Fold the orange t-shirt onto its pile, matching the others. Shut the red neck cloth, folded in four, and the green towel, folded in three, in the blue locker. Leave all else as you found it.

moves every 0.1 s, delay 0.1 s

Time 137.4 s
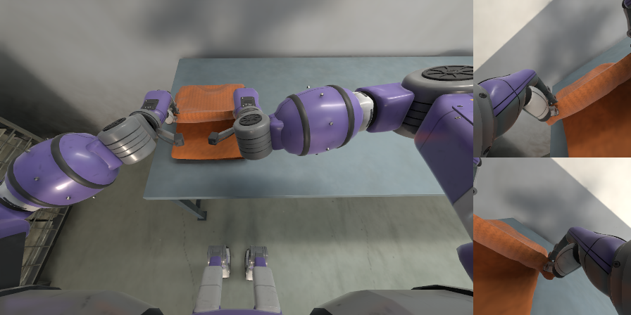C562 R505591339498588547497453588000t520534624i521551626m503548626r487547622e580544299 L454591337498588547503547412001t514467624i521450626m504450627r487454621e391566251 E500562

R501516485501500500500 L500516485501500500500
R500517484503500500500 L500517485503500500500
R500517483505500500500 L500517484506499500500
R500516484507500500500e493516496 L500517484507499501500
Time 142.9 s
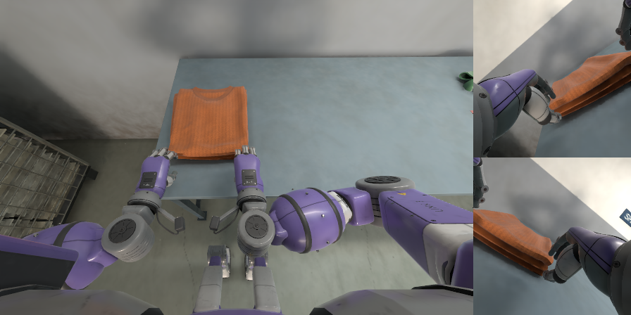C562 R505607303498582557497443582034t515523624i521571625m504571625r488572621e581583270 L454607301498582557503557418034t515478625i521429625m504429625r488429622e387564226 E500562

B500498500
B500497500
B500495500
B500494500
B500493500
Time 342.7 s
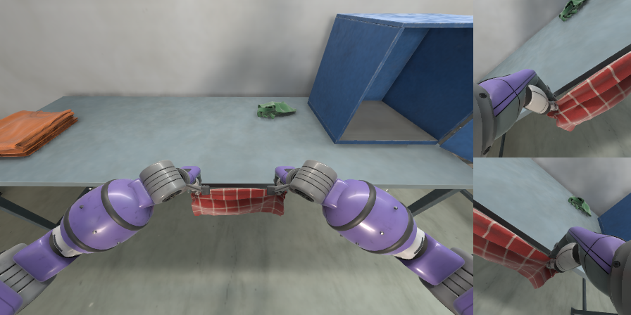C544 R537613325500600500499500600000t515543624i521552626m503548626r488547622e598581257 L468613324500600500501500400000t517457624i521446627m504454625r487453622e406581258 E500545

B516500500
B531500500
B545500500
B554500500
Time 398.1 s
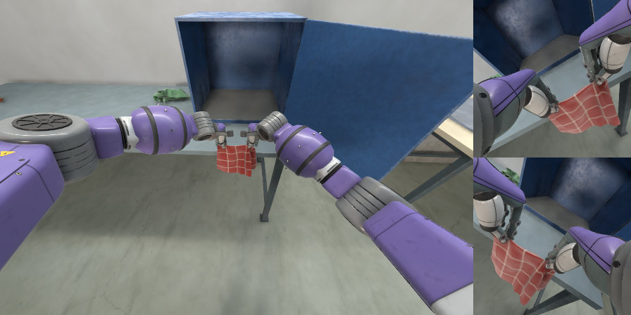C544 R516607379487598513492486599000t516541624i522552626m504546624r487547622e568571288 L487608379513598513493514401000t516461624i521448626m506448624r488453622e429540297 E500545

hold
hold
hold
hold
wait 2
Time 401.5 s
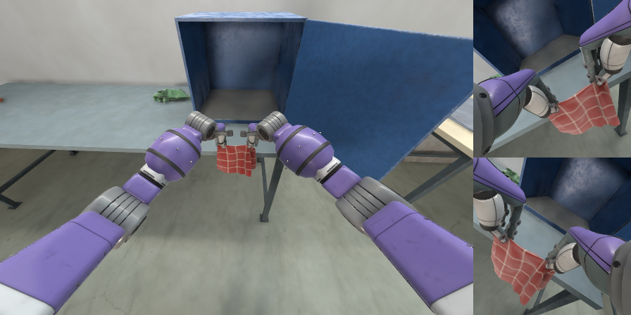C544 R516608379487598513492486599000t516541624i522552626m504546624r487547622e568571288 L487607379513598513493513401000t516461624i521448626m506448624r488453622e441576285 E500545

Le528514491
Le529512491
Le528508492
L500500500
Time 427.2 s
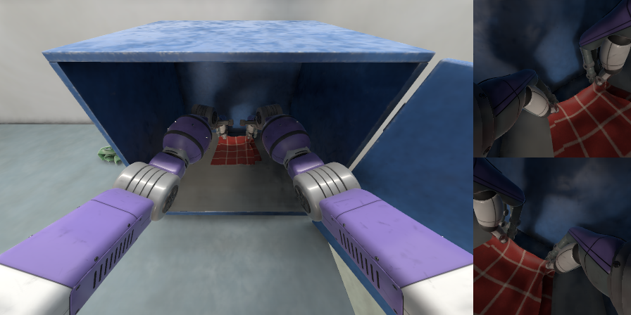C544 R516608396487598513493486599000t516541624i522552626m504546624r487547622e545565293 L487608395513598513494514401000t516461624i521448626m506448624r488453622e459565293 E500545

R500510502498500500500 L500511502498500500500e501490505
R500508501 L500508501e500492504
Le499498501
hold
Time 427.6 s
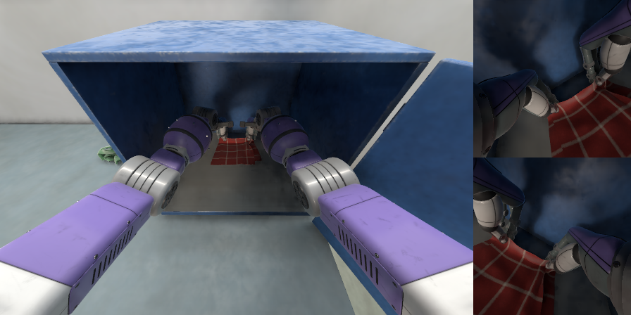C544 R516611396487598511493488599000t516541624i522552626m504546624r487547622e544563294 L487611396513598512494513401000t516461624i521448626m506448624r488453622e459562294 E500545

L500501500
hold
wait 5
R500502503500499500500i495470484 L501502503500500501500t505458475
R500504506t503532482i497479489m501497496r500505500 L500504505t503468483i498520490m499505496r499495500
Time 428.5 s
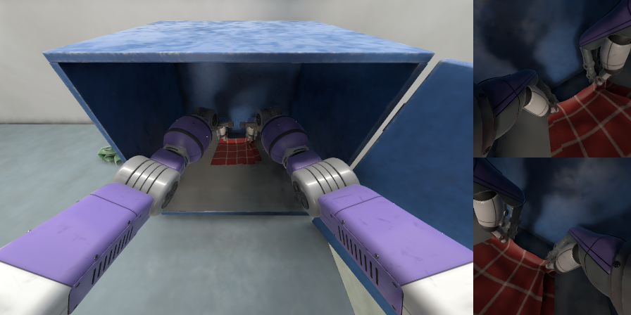C544 R516611396487599511493488599000t516541624i522552626m504546624r487547622e544563294 L487611396513598512494513401000t516461624i521448626m506448624r488453622e459562294 E500545

Rt500506496i498499497m500512500r500511501 Lt500492495i500498499m498493500r499485501
Rt499484500i499516500m500519501r500520501 Lt499513500i500484500m498485501r500482500
Rt499479501i499519500m500523502r500521501 Lt499518500i500481500m498483501r500482500
Rt499477501i500518499m500517501r500514499 Lt499521502i500481499m499486501r501488499
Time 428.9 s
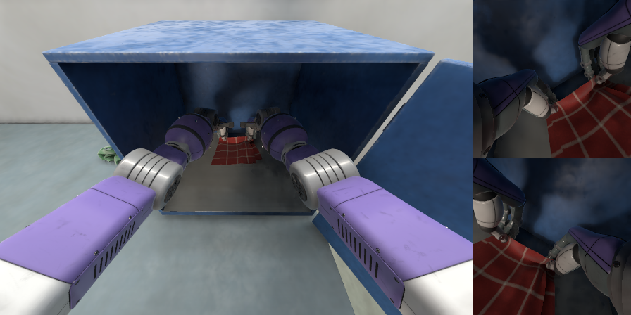C544 R516612397487599511492488599000t515541623i521557625m504556624r487557623e542558296 L487612397513599512493512401003t516460622i521444626m505441624r487440622e461559296 E500545

Rt500490500i500507499m500508500 Lt499510501i500492499m500494500
Rt500498500i500500499m500501500 Lt500502500i500499499
Li500502500m500501500
Lm500501500
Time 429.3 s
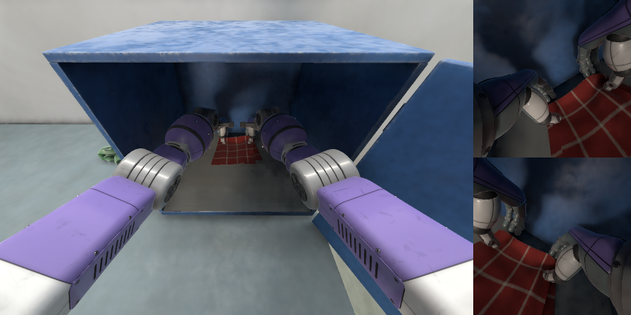C544 R516612397487599511492488599035t515522624i521572625m504572625r487571622e542559296 L487612397513599512493513401035t515478624i521428625m504428625r488429622e461559296 E500545

L500499501
R500497502 L500497502
R500493504501501500500e503494503 L500494504
R500489503e507498502 L500490503501501500500e496494503
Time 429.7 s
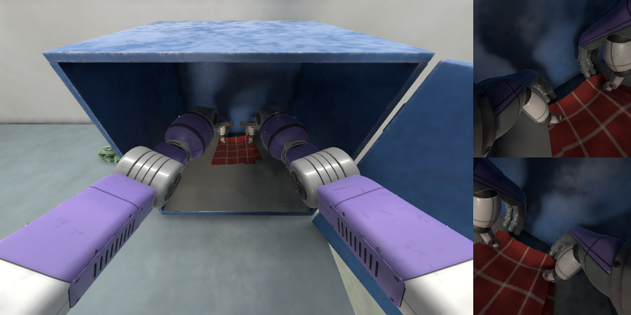C544 R516611398487598512492487599034t515522624i521571625m504571625r487571622e542558296 L487611398513599512493513401033t515478624i521429625m504429625r488429622e461558296 E500545

R500487501501500500500e507501500 L500487502e492499501
R500485501e506502500 L500486501e493502500
R500486500e505502500 L500485500e494502500
R500488499 L500487499
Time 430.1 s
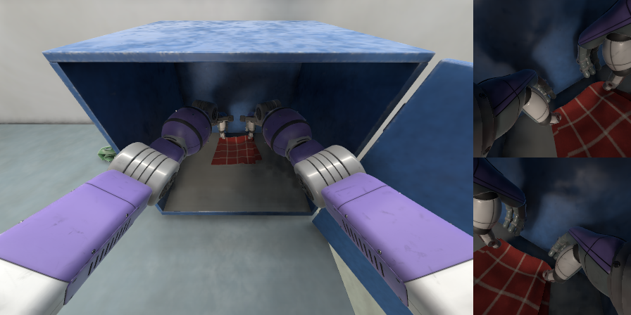C544 R516605399487598513493486599034t515522624i521571625m504571625r487571622e545557297 L487605399513598513493514401033t515478624i521429625m504429625r488429622e459556297 E500545

R500490499 L500490499
hold
hold
R500500500
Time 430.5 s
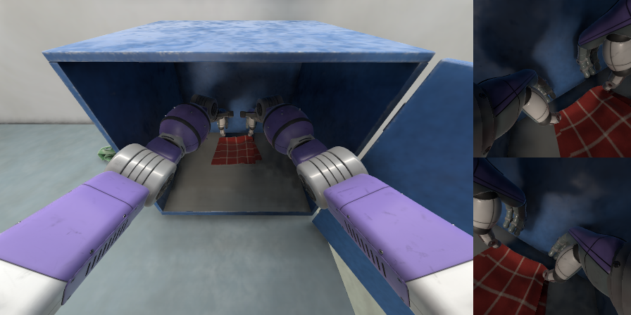C544 R516602398487598513493486599034t515522624i521571625m504571625r487571622e546558297 L487602398513598512493513401033t515478624i521429625m504429625r488429622e458557297 E500545

hold
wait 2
B496501500
B484502500
L499498499 B472504500
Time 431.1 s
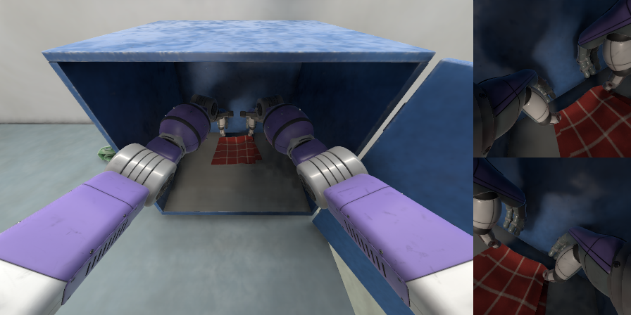C545 R516602398487598513493486599034t515522624i521571625m504571625r487571622e546558296 L487602398513598512493513401033t515478624i521429625m504429625r488429622e458557296 E500545

B468505500
B475504500
B488502500
hold
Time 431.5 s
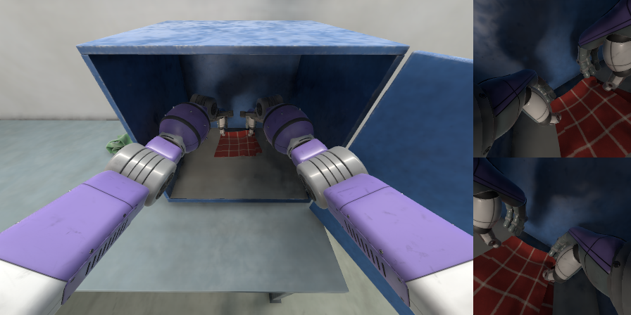C544 R516601399487598513493486599034t515522624i521571625m504571625r487571622e546558298 L487601399513598513493514401033t515478624i521429625m504429625r488429622e458557298 E500545

hold
hold
hold
hold
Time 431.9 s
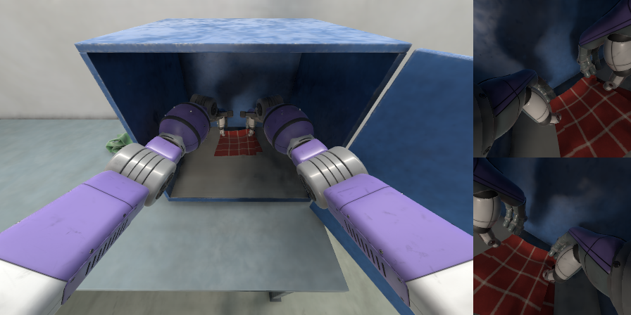C545 R516602398487598513493486599034t515522624i521571625m504571625r487571622e546558296 L487602398513598512493513401033t515478624i521429625m504429625r488429622e458557296 E500545

hold
R501502499500499499500t500499500i500501500m500501500r500501500
R503504497500497497500t500493500i500507500m500507500r500507500
R505506496499495495500t500488500i500512500m500512500r500512500
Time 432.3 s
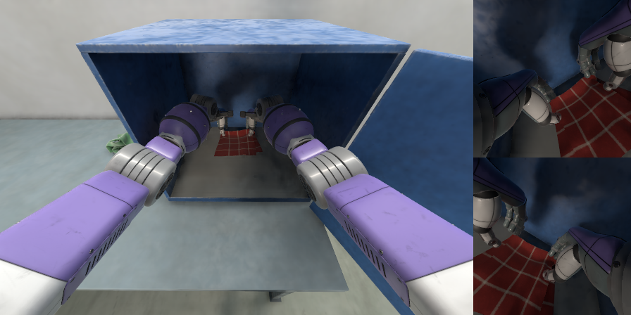C544 R516602398488598513492486599034t515522624i521571625m504571625r487571622e546558296 L487602398513598512493513401033t515478624i521429625m504429625r488429622e458557297 E500545

R506507495499494493500t500489500i500511500m500511500r500511500
R506508494500493493500m500507500r500507500
R506508494500493493500
R507508494499494493500
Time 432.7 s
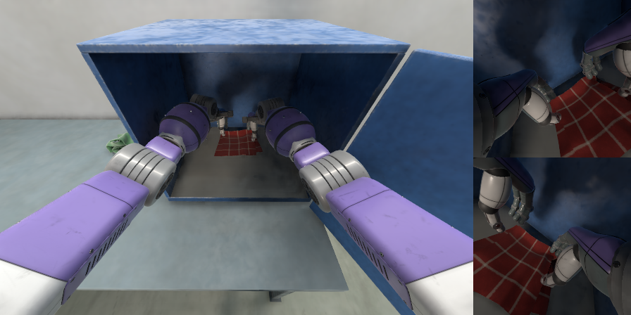C544 R519605396496599512482488598057t515511624i521583625m504583625r487583622e548560296 L487602398513598512493513401033t515478624i521429625m504429625r488429622e458557297 E500545

R506508494499494493500
R506508494499493493500
R506508494499494493500
R506507495499495494500
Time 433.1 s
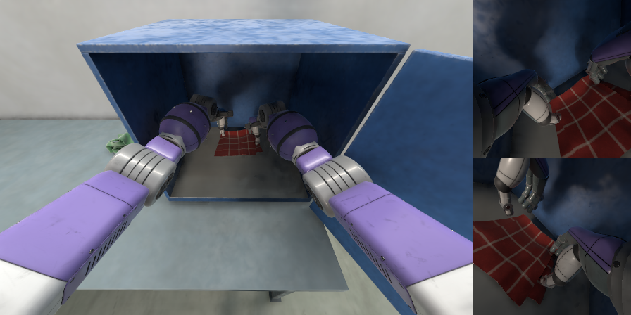C544 R522609393505599511471491595059t515510624i521584625m504584625r487584622e550563295 L487602398513598512493513401033t515478624i521429625m504429625r488429622e458557297 E500545

R504505496500496496500
hold
hold
hold
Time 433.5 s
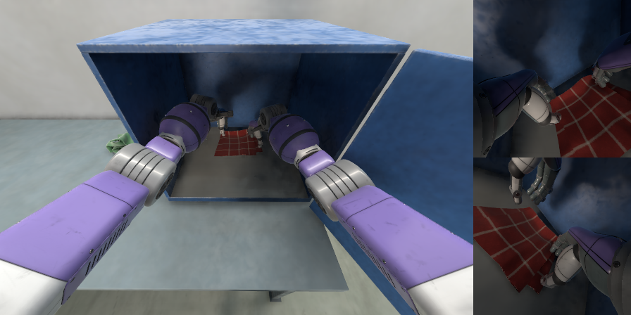C544 R524611392511599511466494594059t515510624i521584625m504584625r487584622e552564294 L487602398513598512493513401033t515478624i521429625m504429625r488429622e458557297 E500545

hold
hold
hold
R499500500
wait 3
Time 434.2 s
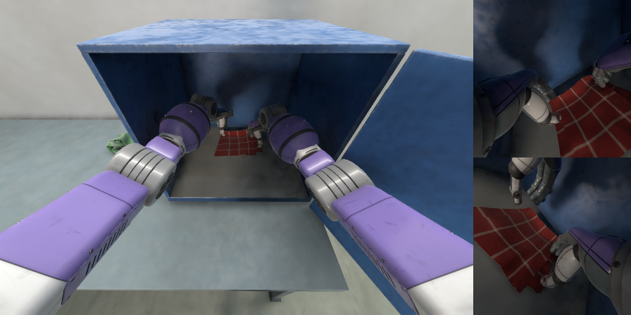C544 R523611392511599511466494594059t515510624i521584625m504584625r487584622e551564294 L487602398513598512493513401033t515478624i521429625m504429625r488429622e458557297 E500545

R499504500
R498508500
R499506500499500500500
hold
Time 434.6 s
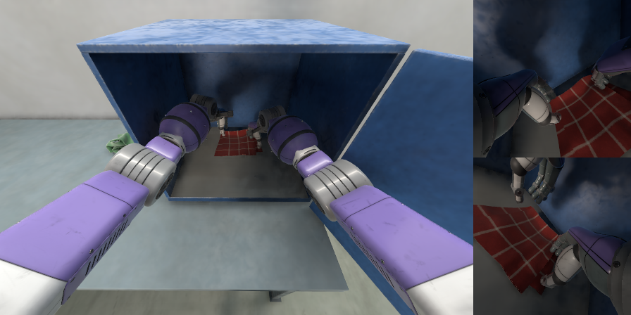C544 R523613392511599510466494594059t515510624i521584625m504584625r487584622e551564294 L487602398513598512493513401033t515478624i521429625m504429625r488429622e458557297 E500545

R500500500
hold
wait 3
R500502500
R500503500
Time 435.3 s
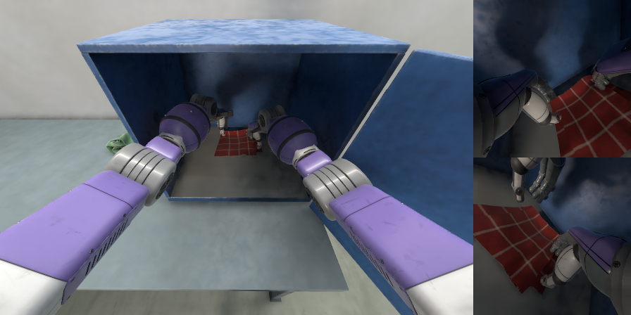C544 R523613392511599510466494594059t515510624i521584625m504584625r487584622e550564294 L487602398513598512493513401033t515478624i521429625m504429625r488429622e458557297 E500545

R500503500
R500503500
R501504500
hold
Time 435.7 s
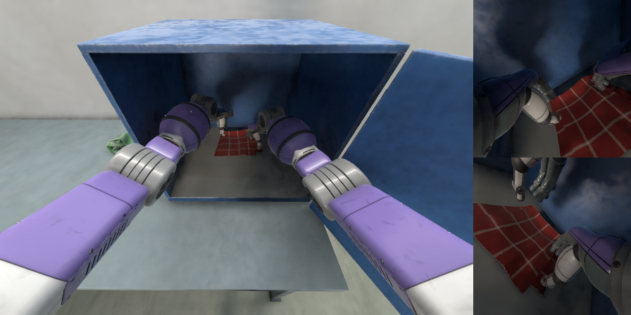C544 R523614392511599510466494594059t515510624i521584625m504584625r487584622e550564294 L487602398513598513493514401033t515478624i521429625m504429625r488429622e458557297 E500545

hold
hold
Rt501499500
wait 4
R501504502500502500500t501494500i500505500m500505500r500505500
R502504506500506500500t501487500i500511500m500511500r500511500
R503504508501509500500t501482499i500513500m500513500r500513500
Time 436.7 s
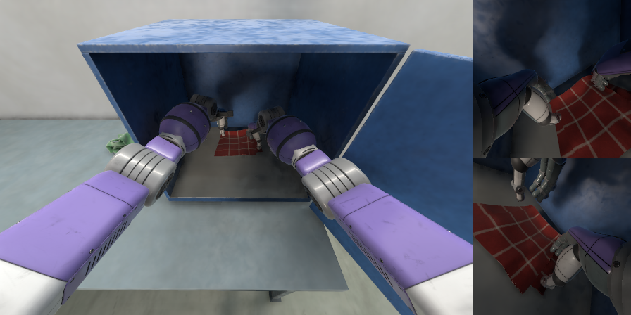C544 R523614392511599509467495594061t515509624i521585625m504585625r487585622e549563295 L487602398513598513493514401033t515478624i521429625m504429625r488429622e458557297 E500545

R503504509501511500500t501483499
R503503507500509500500t502488498
hold
R500502501t502499500i500501500
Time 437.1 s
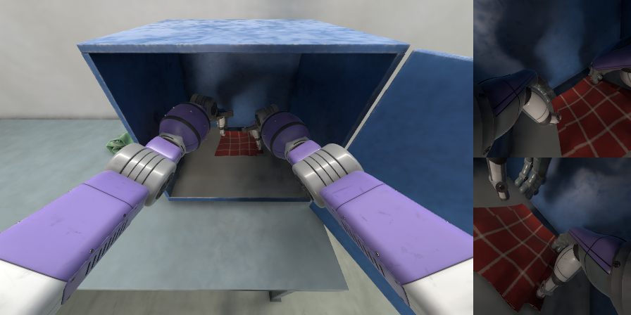C544 R524614395512599508480495598093t515489623i521597625m504597625r487598622e543556297 L487602398513598512493513401033t515478624i521429625m504429625r488429622e458557297 E500545

R500503501t501502501
Rt501504501
R501503500t501505502i500498501r500499500
Rt500511503i500495501m500498500r500494500
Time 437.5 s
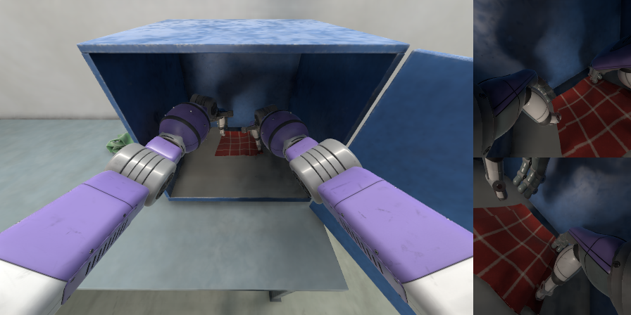C544 R524614396512599508480495598095t515488623i521598625m504597625r487598622e542555298 L487602398513598513493514401033t515478624i521429625m504429625r488429621e458557297 E500545

Rt500516504i500492501m500497500
Rt500520504i500492501m500496500
hold
Rt502510501r500499500
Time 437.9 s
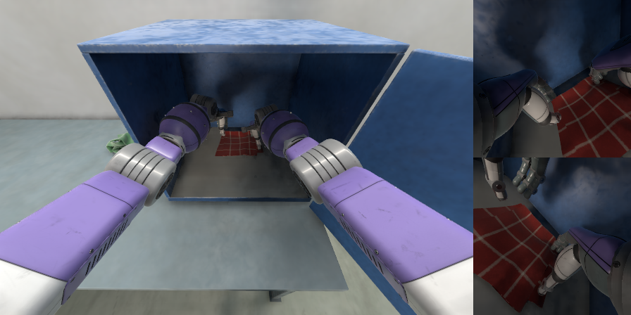C544 R524614396512599507480495598081t513497625i521591626m504595625r487592622e542555298 L487602398513598513493514401033t515478624i521429625m504429625r488429622e458557297 E500545

Rt503504500i500500499
Rt503500500i500502499m500501500r500499500
Rt503499500r500498500
Rt503499500m500499500r500497500
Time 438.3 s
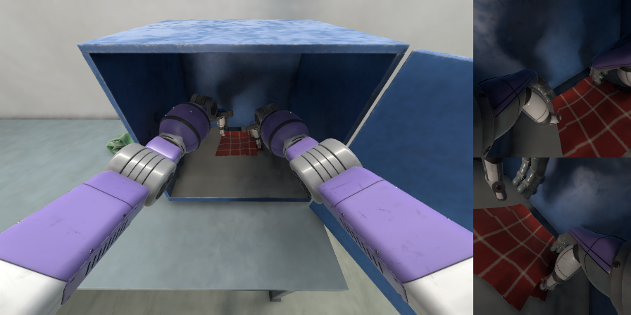C544 R524614396512599507480495598074t512502626i521589626m504593625r487592622e542554298 L487602398513598513493514401033t515478624i521429625m504429625r488429622e458557297 E500545

Rt503498499i500502500m500499500
Rt503498499
Rt503497500m500501500
Rt503498500m500500499r500499500
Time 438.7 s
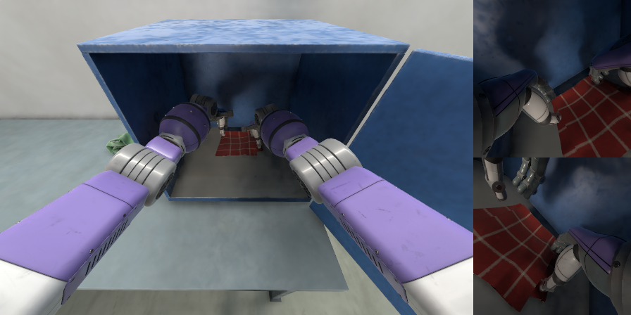C544 R524614396512599507480495598078t512500625i521592626m504593625r487589622e542554298 L487602398513598513493514401033t515478624i521429625m504429625r488429622e458557297 E500545

hold
hold
R500497500501501501500m500500501
R501492499502502502500
R502484500503502504500
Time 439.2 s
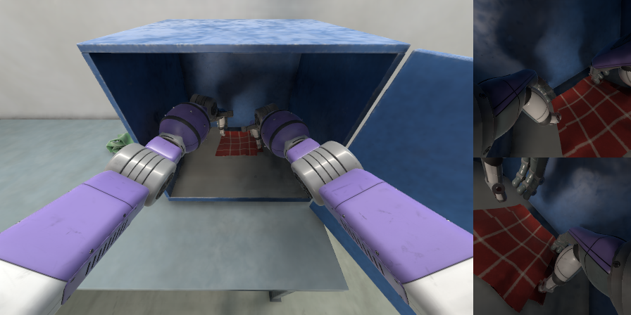C544 R524613395512599508481494598079t515498625i521592626m504593625r487588622e543556297 L487602398513598512493513401033t515478624i521429625m504429625r488429622e458557297 E500545

R502478499503503505500t500497500i500506500m500505500r500511500
R501476498503505507500
R501480498503506507500
R502485498503505506500
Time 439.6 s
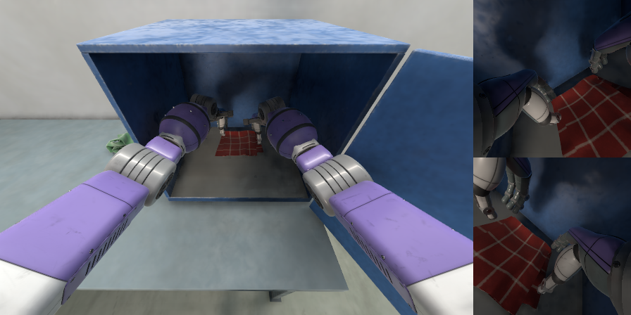C544 R524604395504599512488489599087t515495625i521598626m504597626r487598622e550562295 L487602398513598513493514401033t515478624i521429625m504429625r488429622e458557297 E500545

R501490499502504504500
R501495500501502502500
R500498500
hold
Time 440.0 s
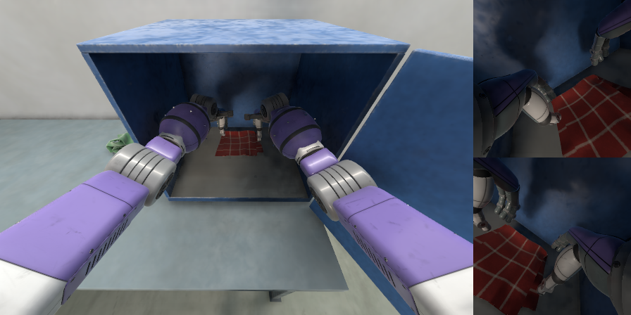C544 R524600395499599515493485599088t515495625i521598626m504598625r487599622e552564294 L487602398513598512493513401033t515478624i521429625m504429625r488429622e458557297 E500545

hold
B496500500
B483502500
B468504500
B459505500
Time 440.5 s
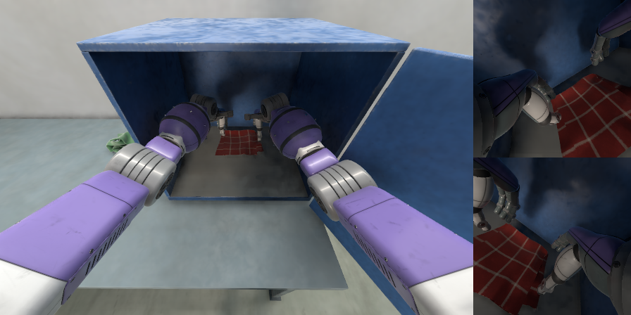C545 R524601394499599514493486599088t515495625i521598626m504598625r487599622e552564292 L487603398513598512493513401033t515478624i521429625m504429625r488429622e457556295 E500545

B460504500
B473503500
hold
hold
